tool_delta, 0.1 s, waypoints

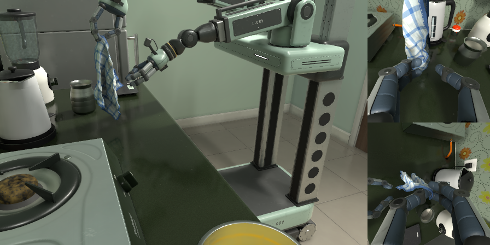R -256 149 970, -34 86 -37, -84 -46 -28, 0, tips 0 -2 142, 12 7 145, -12 8 145. L -182 292 1019, -80 50 -32, -36 1 93, 26, tips 0 22 144, 12 -21 146, -12 -21 146. Camera 462, 0 41 91, 100 0 0

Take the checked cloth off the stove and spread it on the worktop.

R500500500501500500500t500508496i500494497m500492497 L503495508489510504504t500503501i500497501m500498501
